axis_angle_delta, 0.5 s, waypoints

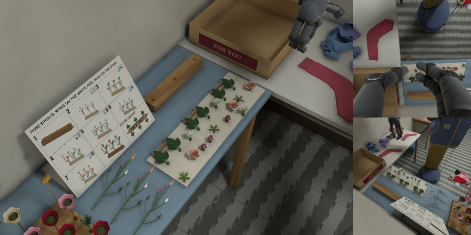R 426 -544 381, -1 1 -100, 39 92 0, 18, tips 0 -21 176, 15 19 178, -15 19 178. Base. Camera 495 478 1183, 21 -58 -78, -94 -33 0

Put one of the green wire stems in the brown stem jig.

position: 0.0 0.1 0.0; rotation: 0.54 -0.61 -0.58 0.8; gripper: 1.8; thumb: 0.0 0.0 0.0; index: 0.0 0.0 0.0; middle: 0.0 0.0 0.0
base: -4.2 3.4 17.7
